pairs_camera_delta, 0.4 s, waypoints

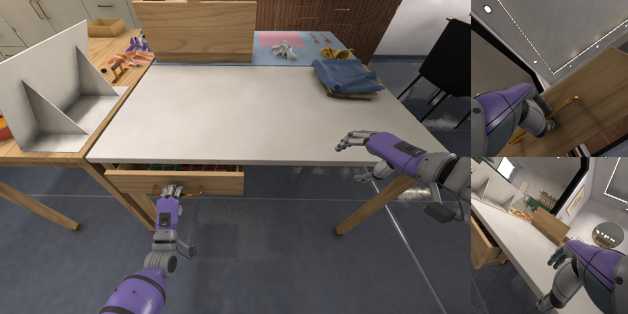R 283 13 449, -19 29 94, -39 -90 20, 67, tips 15 6 124, 21 87 125, 3 88 125, -12 88 122. L -191 112 627, 0 -48 87, 0 87 48, 0, tips 14 -43 122, 21 -50 123, 3 -46 123, -13 -47 122. Base. Head 0 50. Camera 1253, 0 -64 -77

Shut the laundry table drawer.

R: position x=+0 y=+0 z=+0 grip=+1 thumb thumb_x=+0 thumb_y=+0 thumb_z=+0 index index_x=+0 index_y=+0 index_z=+0 middle middle_x=+0 middle_y=+0 middle_z=+0 ring ring_x=+0 ring_y=+0 ring_z=+0 | L: position x=-1 y=-14 z=+9 rotation rx=-0.2 ry=+0.0 rz=+0.0 thumb thumb_x=+6 thumb_y=-28 thumb_z=-16 index index_x=-1 index_y=+14 index_z=-7 middle middle_x=+1 middle_y=+5 middle_z=-3 ring ring_x=+0 ring_y=+0 ring_z=+0 | base forward=+0 left=+0 turn_left=+0.0 | head pan=+0.1 tilt=-0.2
